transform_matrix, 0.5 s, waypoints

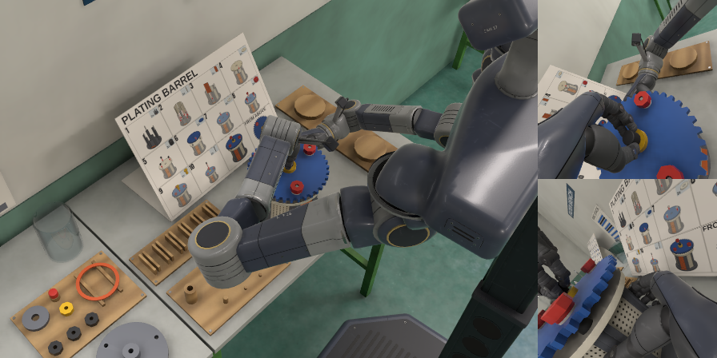R 456 -34 85, -39 91 -14, 92 39 0, 87, tips 15 -8 124, 20 94 126, 4 94 126, -13 93 122, -28 91 108. L 431 17 187, 1 0 -100, -49 87 0, 14, tips 15 -32 124, 24 -60 125, 6 -61 125, -10 -43 56, -22 -42 51. Base. Camera -102 819 1331, 37 -50 -78, -79 -61 2
right matrix: -0.057 0.919 -0.390 0.456 0.129 0.394 0.910 -0.034 0.990 0.002 -0.141 0.085; gripper: 0.087; thumb: 0.015 -0.008 0.124; index: 0.020 0.094 0.126; middle: 0.004 0.094 0.126; ring: -0.013 0.093 0.122; little: -0.028 0.091 0.108
left matrix: -0.870 -0.493 0.008 0.431 -0.493 0.870 0.000 0.017 -0.007 -0.004 -1.000 0.187; gripper: 0.014; thumb: 0.015 -0.032 0.124; index: 0.024 -0.060 0.125; middle: 0.006 -0.061 0.125; ring: -0.010 -0.043 0.056; little: -0.022 -0.042 0.051
base: 0.000 0.000 0.000

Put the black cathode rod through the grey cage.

right matrix: -0.055 0.919 -0.391 0.456 0.129 0.395 0.910 -0.034 0.990 0.000 -0.140 0.085; gripper: 0.096; thumb: 0.015 -0.017 0.120; index: 0.021 0.105 0.124; middle: 0.004 0.105 0.125; ring: -0.013 0.104 0.120; little: -0.028 0.102 0.103
left matrix: -0.870 -0.493 0.009 0.431 -0.493 0.870 0.000 0.017 -0.007 -0.004 -1.000 0.187; gripper: 0.025; thumb: 0.015 -0.027 0.124; index: 0.024 -0.066 0.125; middle: 0.006 -0.066 0.125
